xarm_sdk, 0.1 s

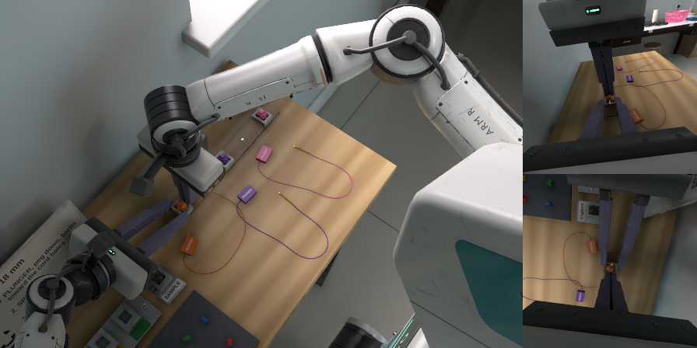R 533 -63 35, 0 0 -100, 100 1 0, 2. L 533 -20 27, 3 -87 -50, -100 -4 0, 28. Base. Camera 220 162 907, 25 -35 -90, -78 -63 2
right.set_servo_cartesian([533.3, -63.3, 34.5, 179.7, -0.1, 90.5])
right.set_gripper_position(10)
left.set_servo_cartesian([533.2, -19.6, 27.3, 179.9, -60.0, -87.8])
left.set_gripper_position(184)
base.move(0.0, 0.0, 0.0)

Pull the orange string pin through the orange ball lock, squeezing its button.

right.set_servo_cartesian([533.4, -63.3, 34.2, 179.7, -0.1, 90.5])
right.set_gripper_position(0)
left.set_servo_cartesian([533.0, -18.8, 27.4, 180.0, -60.0, -87.8])
left.set_gripper_position(0)
base.move(-0.2, 0.0, 0.0)
